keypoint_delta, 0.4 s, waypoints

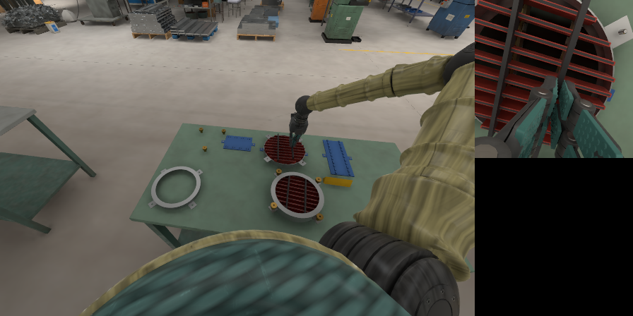R 308 682 710, -1 100 0, 99 1 -14, 6. Base. Camera 777, 0 76 65, 100 0 0

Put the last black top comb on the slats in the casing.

R506513500506500500495500501 B500500500
